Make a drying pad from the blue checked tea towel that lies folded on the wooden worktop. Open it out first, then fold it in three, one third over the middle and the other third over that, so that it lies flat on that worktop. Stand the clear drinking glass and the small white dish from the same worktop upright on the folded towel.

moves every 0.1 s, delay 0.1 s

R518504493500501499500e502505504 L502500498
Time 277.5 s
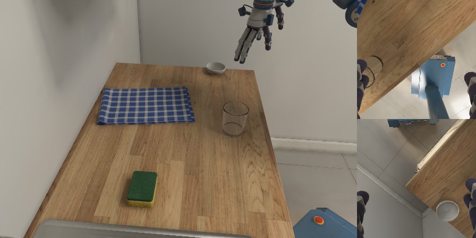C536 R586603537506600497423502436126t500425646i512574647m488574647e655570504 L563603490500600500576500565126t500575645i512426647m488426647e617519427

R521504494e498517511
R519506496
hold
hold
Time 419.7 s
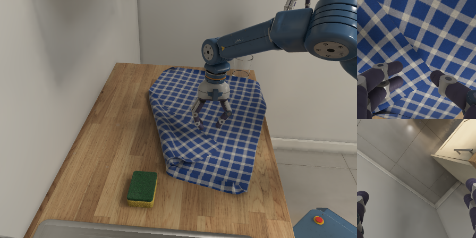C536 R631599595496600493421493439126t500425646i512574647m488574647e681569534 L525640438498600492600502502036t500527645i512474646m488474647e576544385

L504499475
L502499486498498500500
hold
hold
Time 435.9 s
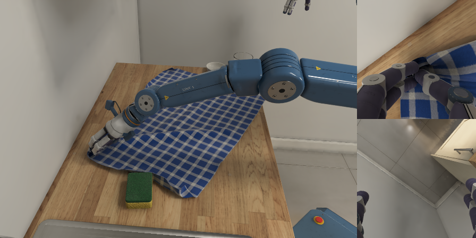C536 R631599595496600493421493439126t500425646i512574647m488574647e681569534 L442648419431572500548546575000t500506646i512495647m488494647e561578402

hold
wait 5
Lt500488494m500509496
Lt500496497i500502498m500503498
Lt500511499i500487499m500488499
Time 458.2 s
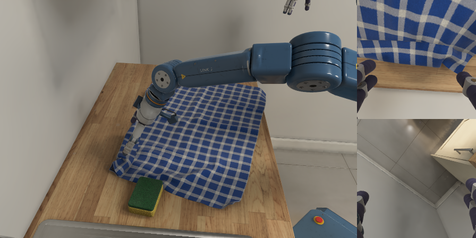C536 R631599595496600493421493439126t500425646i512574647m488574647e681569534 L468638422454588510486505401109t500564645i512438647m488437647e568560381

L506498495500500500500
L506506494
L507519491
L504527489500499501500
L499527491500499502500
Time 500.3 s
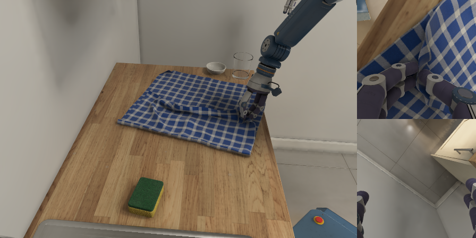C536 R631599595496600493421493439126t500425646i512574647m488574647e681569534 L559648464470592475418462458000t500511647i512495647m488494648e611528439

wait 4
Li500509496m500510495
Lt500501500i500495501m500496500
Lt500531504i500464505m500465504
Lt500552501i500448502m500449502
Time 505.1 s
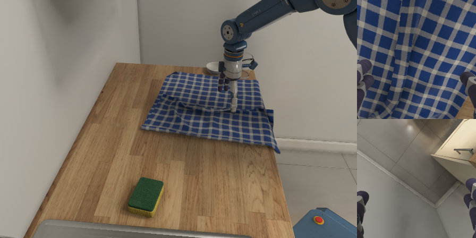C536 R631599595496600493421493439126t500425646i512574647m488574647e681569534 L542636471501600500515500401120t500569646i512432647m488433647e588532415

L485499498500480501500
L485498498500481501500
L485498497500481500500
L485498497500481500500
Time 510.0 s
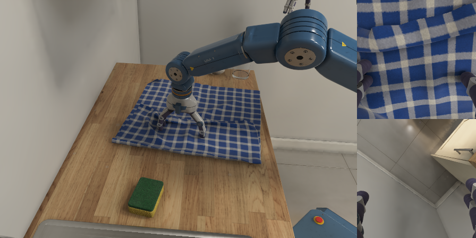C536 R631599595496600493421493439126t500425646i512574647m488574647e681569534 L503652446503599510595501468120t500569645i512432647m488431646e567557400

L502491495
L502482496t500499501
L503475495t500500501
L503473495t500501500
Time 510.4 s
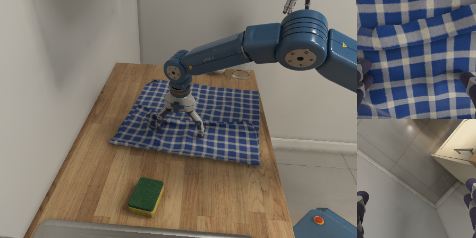C536 R631599595496600493421493439126t500425646i512574647m488574647e681569534 L502649446502599510595501468119t500568645i512432647m488432647e568556399

L503482495
L503492496
hold
hold
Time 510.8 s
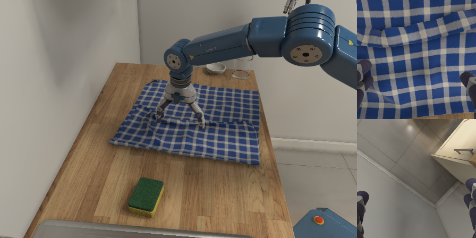C536 R632599595496600493421493439126t500425646i512574647m488574647e681569534 L503642445502599510595501468120t500569645i512432647m488432647e569553398

L505501500500496500500t500494500i500506500m500506500
L507502505500493500500t500488500i500512500m500512500
L508503508500491500500t500489500i500511500m500512500
L507504509500491500500t500492500i500511500m500511500
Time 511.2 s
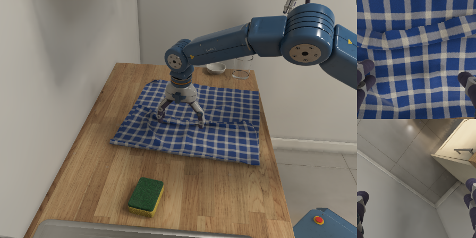C536 R631599595496600493421493439126t500425646i512574647m488574647e681569534 L503642447502599510596501472108t500564646i512438647m488438647e569553399

L507505508500491500500t500495500i500504500m500504500
L507505508500492500500t500495500i500504500m500505500
L506507507500494500500t500502500i500501500m500501500
L506510508t500501500i500505500m500505500
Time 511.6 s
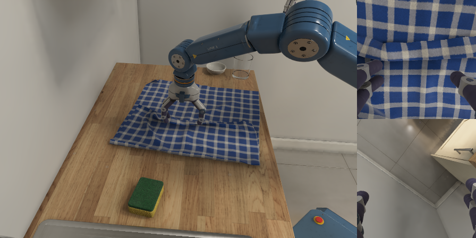C536 R631599595496600493421493439126t500425646i512574647m488574647e681569534 L505645453501599510599501483090t500555646i512447647m488447647e570552403

L505510510t500498500i500502500m500501500
L505508513500499500500i500502500m500502500
L505504516t500492500i500505500m500505500
L507501518t500489500i500508500m500509500
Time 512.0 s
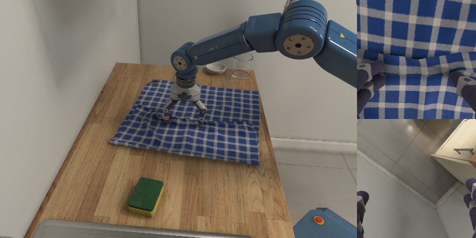C536 R631599595496600493421493439126t500425646i512574647m488574647e681569534 L506649459501599510599500486087t500554646i512450647m488450647e569554409

L507499520t500490500i500508500
L507499520t500495500
L507498519m500503500
L506498519t500508500i500492500m500490500
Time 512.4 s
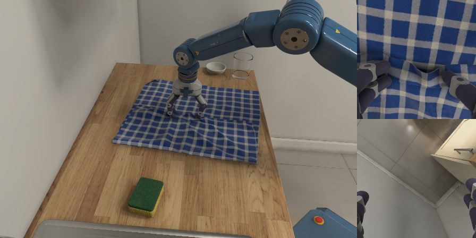C536 R631599595496600494421493439126t500425646i512574647m488574647e681569534 L508650468501599510599500486068t500543646i512457647m488458647e571555418

L506496520m500488500
L505496512m500488500
L504497502m500492499
Lm500498500
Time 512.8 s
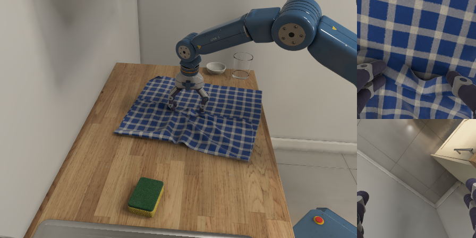C536 R631599595496600493421493439126t500425646i512574647m488574647e681569534 L510649477501600510599500486084t500550646i512451647m488448647e573556425

Lm500502500
R512505482499500499500 Lm500504500
Re498506500
R512505484500500500500e498508501
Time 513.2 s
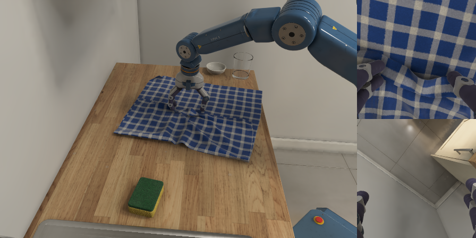C536 R631599595497600493421493439126t500425646i512574647m488574647e681568534 L510649477501599510599500486085t500551646i512450647m488447647e573556425

Re499505500
L502491497t500489500i500511500m500512500
L503477497499499500500
L506469500498495500500i500511500m500512500
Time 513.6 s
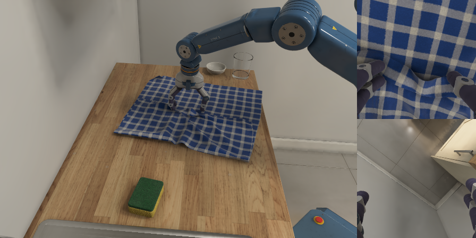C536 R632600594497600493421493439126t500425646i512574647m488574647e680571535 L510648477501599510599500486081t500549646i512452647m488451647e573555425

L511472506496488500500t500495500i500512500m500512500
L515482511494484500500t500497500i500511500m500512500
L516493514494482500500t500490500i500505500m500505500
L516499514495482500500t500495500i500504500m500505500
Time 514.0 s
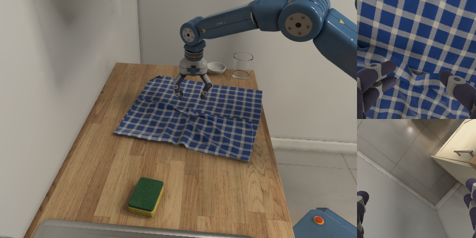C536 R632599594497600493421493439126t500425646i512574647m488574647e680571535 L513638480500600505600500500056t500539646i512467647m488466647e577551427

L516501513497481500500t500495500
L516501513498481500500m500502500
L516500513500481500500t500494499i500505499m500504499
L516500513500481500500t500497499i500502499m500502499
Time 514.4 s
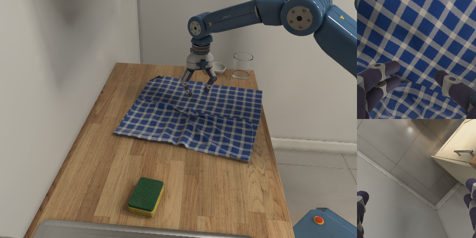C536 R632599594497600493421493439126t500425646i512574647m488574647e680571535 L519638487500600500597500526045t500533646i512470647m488470647e580550434

L516500513500482500500i500500499m500500501
L516500514500482500500i500499500m500499500
L516500514501481500500m500499500
L516500514501481500500
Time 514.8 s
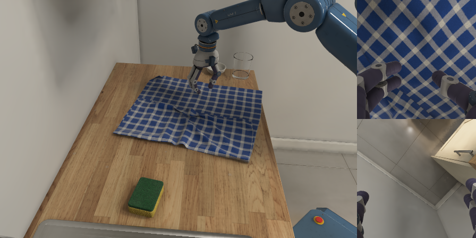C536 R632599594497600492421493439126t500425646i512574647m488574647e680571535 L525639494500600500587500550041t500530645i512472646m488471647e584550439

L516500513500482500500
L516500514500482500500
L516501514500481500500
L516501513501481500500
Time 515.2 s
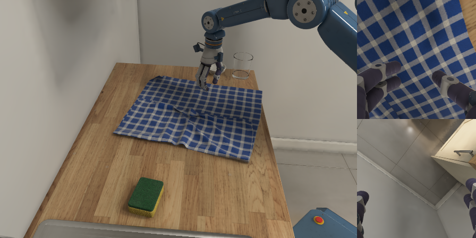C536 R632599594497600493421493439126t500425646i512574647m488574647e680571535 L531639501500600500570500571041t500530645i512471646m488471646e587550444

L516500513501482500500
L516499513500482500500
L516500513500483500500
L514500511500486500500
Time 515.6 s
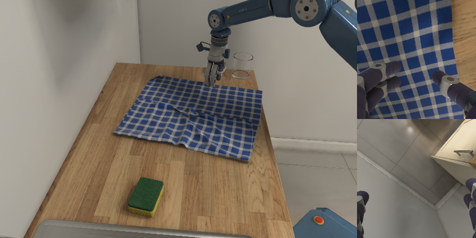C536 R632599594497600493421493439126t500425646i512574647m488574647e680571535 L537640508500600500549500587041t500530645i512471646m488471646e591551448

L511500508500488500500
L508500504501492500500
hold
hold
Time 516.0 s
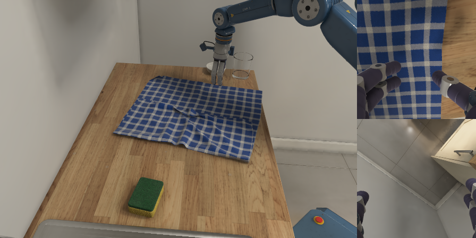C536 R632599594497600492421493439126t500425646i512574647m488574647e680571535 L541640513500600500533500595041t500530645i512471646m488471646e593552452

L502499497500500500500
hold
hold
L495494489t500513500i500487500m500487500
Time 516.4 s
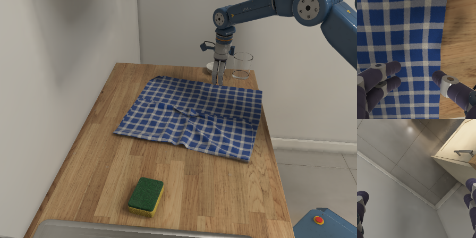C536 R632599594497600492421493439126t500425646i512574647m488574647e680571535 L541640513500600500532500595041t500530645i512471646m488471646e594552452

L486490480500499500500t500525500i500475500m500475500
L476491469500497500500t500524500i500475500m500476500
L469496462500497501500m500484500
L465499458500497501500
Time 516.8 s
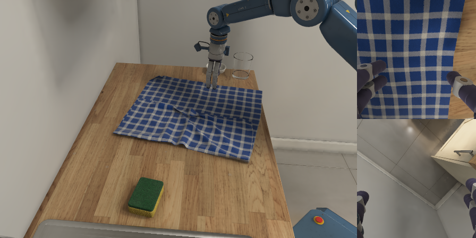C536 R632599594497600492421493439126t500425646i512574647m488574647e680571535 L533638505500600500530500595087t500553645i512449647m488449647e590550447

L464500458499497501500
L464500458498497501500
L465500458498497503500
L466499458498497506500
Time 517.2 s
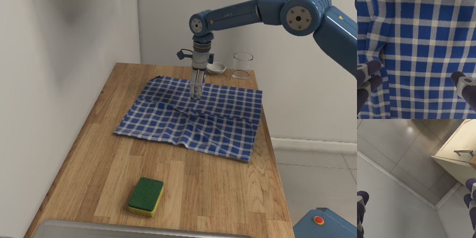C536 R632599594497600492421493439126t500425646i512574647m488574647e680571535 L518638489500600499526501596094t500556645i512445646m488445647e581552437

L467498458499497509500
L467499458501497512500
L466499457503497514500
L467499458503497514500
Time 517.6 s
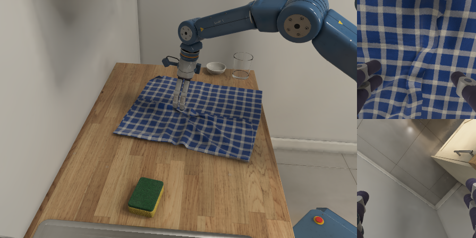C536 R632599594497600492421493439126t500425646i512574647m488574647e680571535 L503638473487599500523503597094t500556645i512445646m488445647e575551426

L469499460502497514500
L473499465501497510500
L480498472500498506500
L490499482
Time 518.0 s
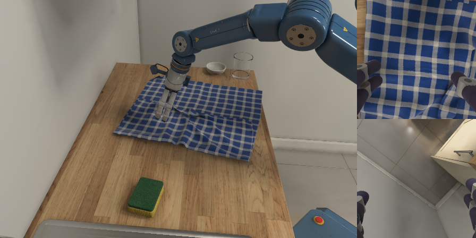C536 R632599594497600492421493439126t500425646i512574647m488574647e680571535 L489638459472596503519503598094t500556645i512445646m488445647e572550412

hold
hold
hold
L503498496500499500500
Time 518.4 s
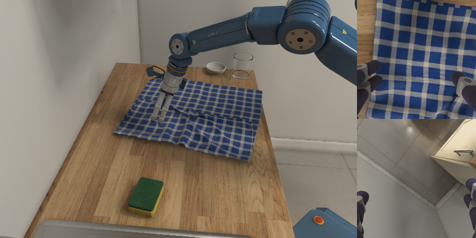C536 R632599594497600492421493439126t500425646i512574647m488574647e680571535 L487638456470596503519503598094t500556645i512445646m488445647e571551410

L502500495
L502509495
L503519496
L503524496
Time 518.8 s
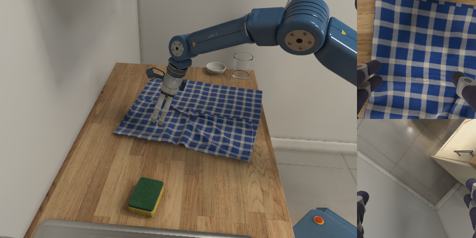C536 R632599594497600493421493439126t500425646i512574647m488574647e680571535 L487641456471596503518503598094t500556645i512445646m488445647e571552411

L503524496
L503518495
L503511495
L503504495
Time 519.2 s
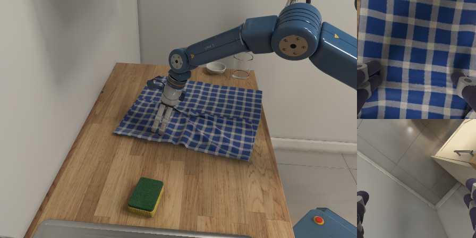C536 R632599594497600492421493439126t500425646i512574647m488574647e680571535 L487650456471596503518503598094t500556645i512445646m488445647e569556413

hold
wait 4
L502500495
hold
L497500496
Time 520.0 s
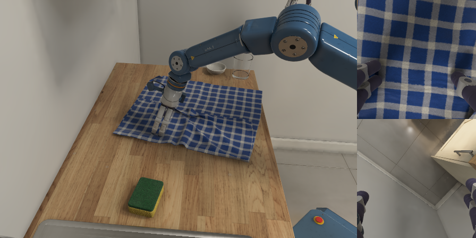C536 R632599594497600492421493439126t500425646i512574647m488574647e680571535 L487651456471596503518503598094t500556645i512445646m488445647e569557413

L491500497500501500500
L488500498
L487500498
L487500497500501501500
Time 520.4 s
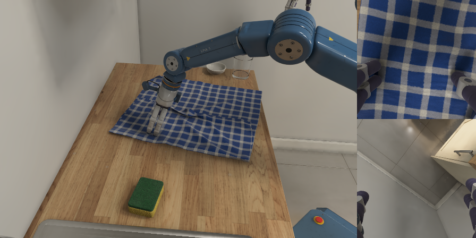C536 R632599594497600493421493439126t500425646i512574647m488574647e680571535 L483651457471596503520503598095t500556645i512445646m488444646e568560415

L490500497
L495500496t500501500
L500498496m500501500
L503491495
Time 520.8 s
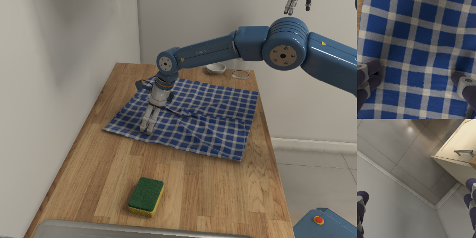C536 R632599594497600493421493439126t500425646i512574647m488574647e680571535 L478651458471596503521503598095t500557645i512445646m488444646e566566419

L503482495
L504475494
L505474494
L505482494
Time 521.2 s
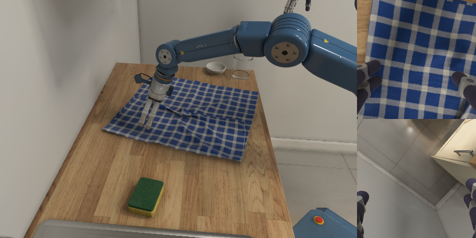C536 R632599594497600492421493439126t500425646i512574647m488574647e680571535 L478644458470595504521503598095t500557645i512445646m488444646e567563418

hold
hold
hold
L512492502499500499500t500494500i500507500m500506500
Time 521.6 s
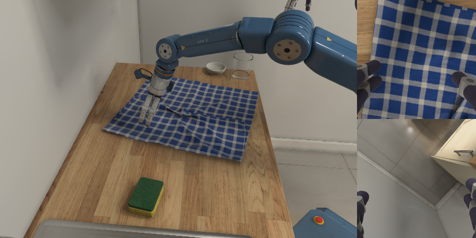C536 R632599594497600492421493439126t500425646i512574647m488574647e680571535 L478642458470595504521503598095t500557645i512445646m488444646e568561417

L521486510500500498500t500487500i500513500m500513500
L533487521502501495500i500513500m500512500
L541494528504501492500i500512500m500512500
L544499533505502490500t500496500i500512500m500512500
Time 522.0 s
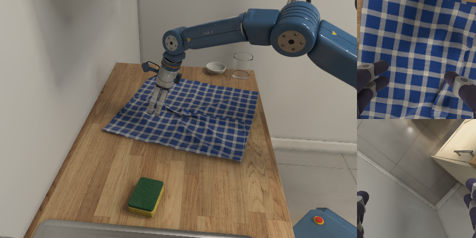C536 R632599594497600493421493439126t500425646i512574647m488574647e680571535 L486638465475597506523500597072t500546645i512456646m488456646e570557419

L544501534505502488500t500496500i500512500m500512500
L545501535502501489500t500494500i500506500m500510500
L545501535498501491500t500489500i500505500m500505500
L546501536497501494500t500492500i500501500m500500501
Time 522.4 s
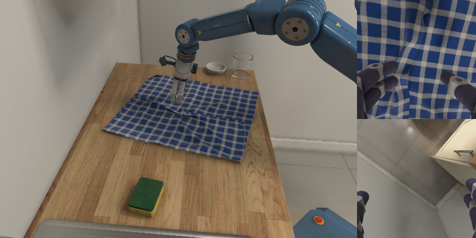C536 R632599594497600493421493439126t500425646i512574647m488574647e680571535 L504639481490599510525493597055t500540645i512467646m488468647e574553425

L546501536497501496500t500497500i500504500m500503500
L546501536496501496500t500496500i500502500m500502500
L544501536495501496500t500497500i500502500m500503499
L545501536496502496500t500493499i500504499m500505499
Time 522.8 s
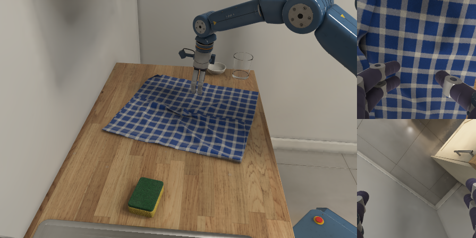C536 R632599594497600493421493439126t500425646i512574647m488574647e680571535 L522639497496600504526497597046t500533645i512470647m488470647e582551438

L544502533497502496500t500499500i500501500m500501500
L539501528t500496500i500504500m500503500
L530501520t500500501i500499501m500498501
L518501510500500500500m500498500
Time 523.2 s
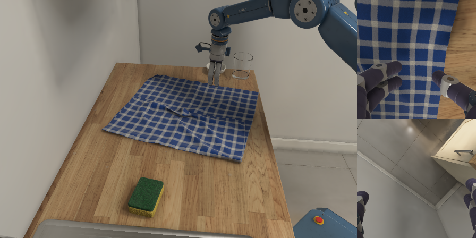C536 R632600595497600492421493439126t500425646i512574647m488574647e680571535 L538640512500600500528500596039t500529645i512473646m488473646e591553450

L508501501i500498500
Lt500501500
L502500495
L503501495
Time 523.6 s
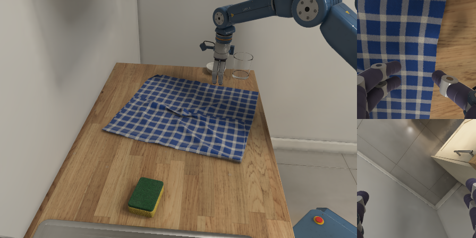C536 R632599594497600492421493439126t500425646i512574647m488574647e680571535 L540640514499600500528500596041t500530646i512471647m488471646e594553452

L503509496
L503518496
L503523497
L502523497
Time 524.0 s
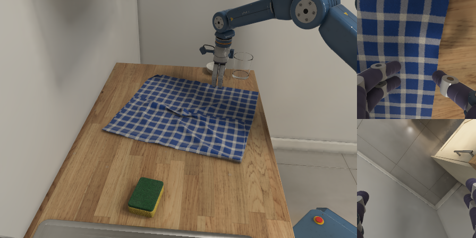C536 R632599594497600493421493439126t500425646i512574647m488574647e680571535 L540645514500600500528500596042t500530646i512471647m488471646e593555453

L502517497
L503511497
L503505497
hold
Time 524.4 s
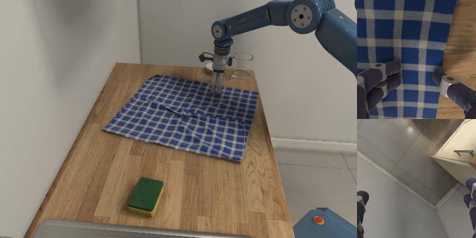C536 R632599594497600492421493439126t500425646i512574647m488574647e680571535 L540651514500600500528500596042t500530646i512471646m488471646e592558454

hold
L503501496500500499500
Lm500500501
hold
L504502496499500500500
